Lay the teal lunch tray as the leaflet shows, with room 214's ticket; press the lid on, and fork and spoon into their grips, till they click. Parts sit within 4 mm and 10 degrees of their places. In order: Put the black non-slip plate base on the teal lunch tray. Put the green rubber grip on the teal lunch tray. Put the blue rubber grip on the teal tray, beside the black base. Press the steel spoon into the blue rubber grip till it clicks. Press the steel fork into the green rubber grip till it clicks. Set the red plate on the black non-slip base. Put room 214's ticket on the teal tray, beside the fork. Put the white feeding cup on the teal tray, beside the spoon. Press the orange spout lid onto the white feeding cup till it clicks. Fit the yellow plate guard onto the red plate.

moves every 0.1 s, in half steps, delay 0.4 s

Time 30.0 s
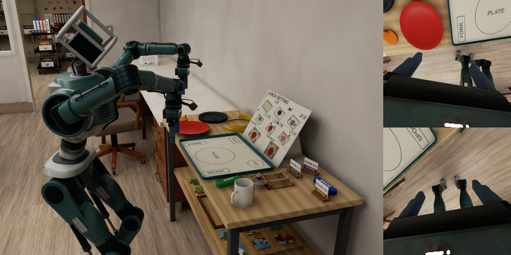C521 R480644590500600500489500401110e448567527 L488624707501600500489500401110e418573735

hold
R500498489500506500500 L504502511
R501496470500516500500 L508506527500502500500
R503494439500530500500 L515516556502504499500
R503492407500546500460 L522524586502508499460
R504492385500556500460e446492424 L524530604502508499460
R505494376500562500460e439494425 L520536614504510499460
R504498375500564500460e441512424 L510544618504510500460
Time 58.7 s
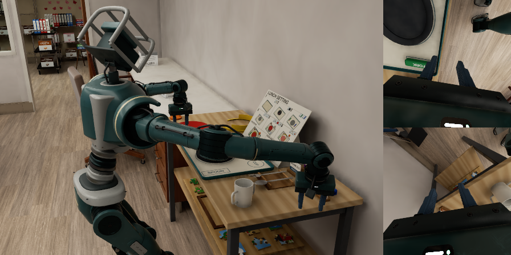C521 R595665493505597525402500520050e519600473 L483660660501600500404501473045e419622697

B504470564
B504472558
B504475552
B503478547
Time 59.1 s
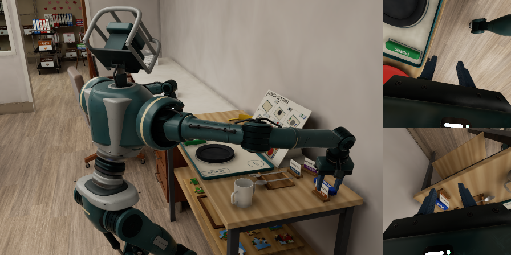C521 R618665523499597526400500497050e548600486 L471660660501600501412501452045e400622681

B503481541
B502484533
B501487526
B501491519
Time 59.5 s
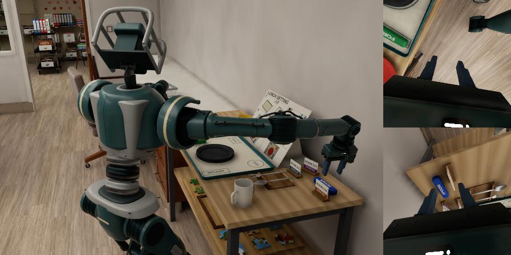C521 R631665549494597525402500479050e569600501 L461660658501600501423501437045e388622666

B501494512
hold
hold
hold
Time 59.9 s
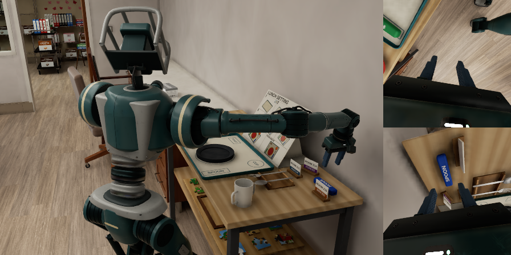C521 R636665566492597524405500469050e580600511 L456661656500600501430501429045e383622657

hold
hold
hold
R499516498
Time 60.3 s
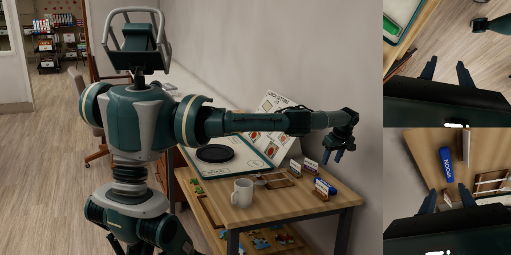C521 R637665570491597524406500467050e582600513 L455660655500600501431501427045e382622655

R498536494
R496562491
R496576491
R497568493
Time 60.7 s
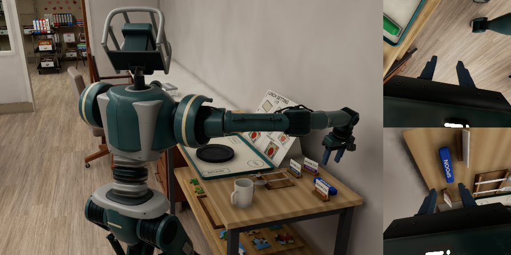C521 R637665570491597524406500467050e582600513 L455660655500600501431501427045e382622655

R498548494
R497524497
hold
hold
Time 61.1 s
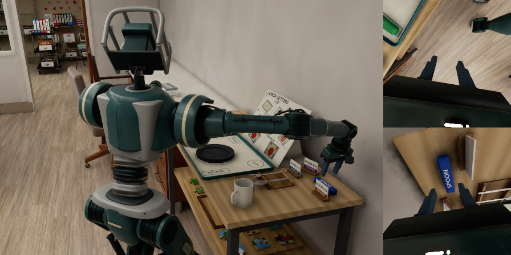C521 R637679568491597524406499467050e582603514 L455660655500600501431501427045e382622655

hold
hold
R499506503500502500500
R498514505
R497526508
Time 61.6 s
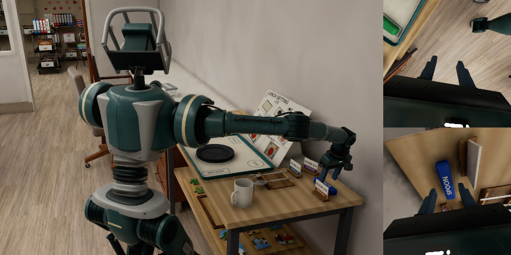C521 R636684567491597524406500467050e582605514 L455660655500600501431501427045e382622655

R495534510
R495536510
R497530508501502497500
R498518505
R498508501500500500500
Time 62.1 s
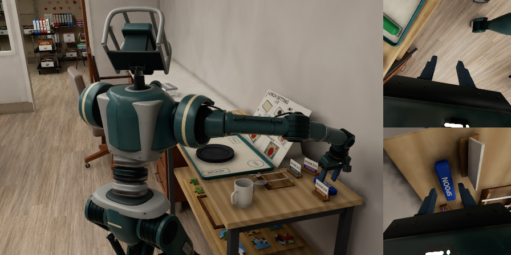C521 R636687568491597524405500468050e583606516 L455660655500600501431501427045e382622655

R500504500
hold
hold
R500498500500500500460
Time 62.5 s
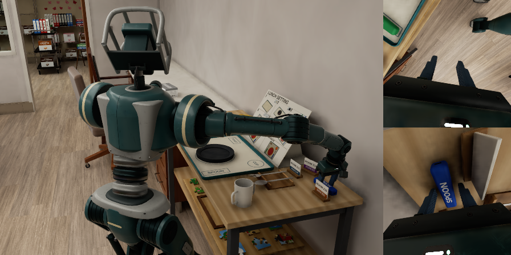C521 R635693570493597525405501469050e583608518 L455660655500600501431501427045e382622655

R500500500500500500460
R500500500500500500460
R500500500500500500464
hold
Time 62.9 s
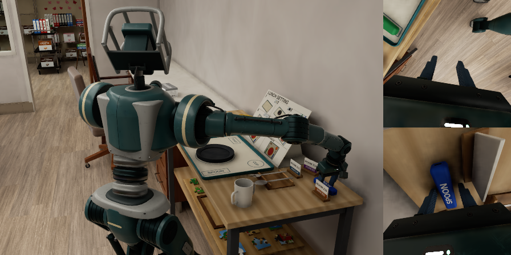C521 R635693570492597524405500468050e583608518 L455660655500600501431501427045e382622655

hold
hold
hold
R498488501 L499500498500494500500
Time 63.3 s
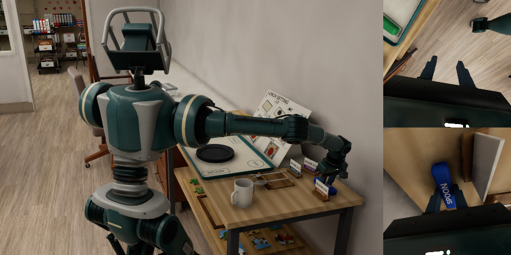C521 R635693570492597524405500468027e583608518 L455660655500600501431501427045e382622655

R494472502500498500500 L499498496500486500500
R484448504499494498500 L495496493500476500500
R469426509497488499500 L495496491500466500500
R450420515497480499500 L492494490500456500500
R432428519497474497500 L491494488500448500500
